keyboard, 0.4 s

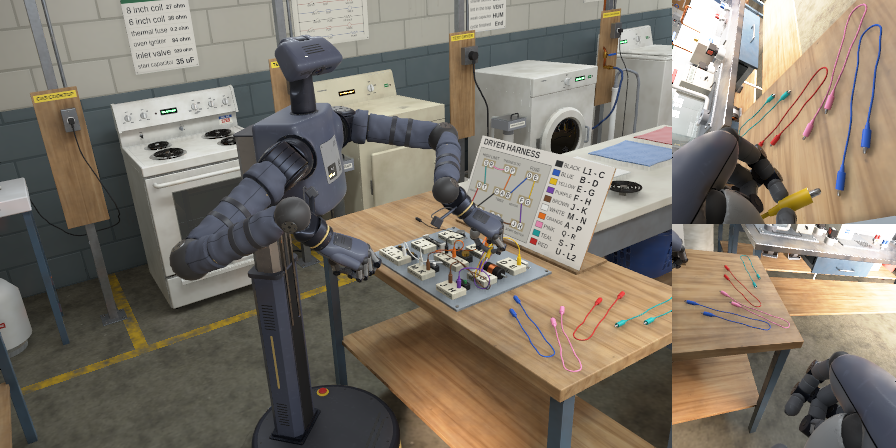R -5 593 1138, 6 94 34, 99 -1 -16, 14, tips 17 27 106, 17 67 108, 7 44 74, -10 41 66, -22 39 60. L 373 726 1467, 25 94 24, -77 4 64, 0, tips 18 -35 106, 19 -55 107, 7 -45 63, -10 -43 56, -22 -42 50. Base. Camera 865, -3 38 92, 100 8 0

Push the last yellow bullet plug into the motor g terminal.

L> d11 r7 w51 i15 q9 l11
